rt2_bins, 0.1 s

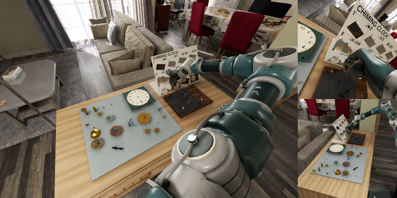R 388 -639 131, -1 0 -100, 83 -55 -1, 7, tips 15 35 124, 23 57 126, 6 57 125, -10 43 56, -22 41 51. Base. Head -49 47. Camera 104 -66 649, 45 -51 -73, -75 -66 0

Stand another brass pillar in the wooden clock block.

0 120 112 130 128 126 121 255 128 128 128 128 128 128 128 128 128 128 128 128 128 128 128 128 128 128 128 128
